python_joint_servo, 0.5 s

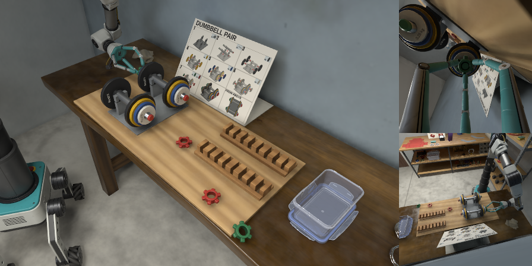R joints 71 61 -132 71 -103 111 -109, 130 -633 95, -85 -51 -14, 53 -84 -11, 41, tips 0 -27 200, 24 13 200, -24 13 200. Torso joints 406. Base. Camera -1107 -601 797, 73 -18 -66, -24 -97 0
arm.servo_j([1.238, 1.066, -2.295, 1.239, -1.797, 1.929, -1.908])
arm.gripper.move(0.041)
arm.move_thumb(0.000, -0.027, 0.200)
arm.move_index(0.024, 0.013, 0.200)
arm.move_middle(-0.024, 0.013, 0.200)
torso.move(0.406)
base.move(0.000, 0.000, 0.000)

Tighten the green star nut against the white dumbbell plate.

arm.servo_j([1.244, 1.101, -2.316, 1.266, -1.811, 1.904, -2.313])
arm.move_middle(-0.024, 0.014, 0.199)
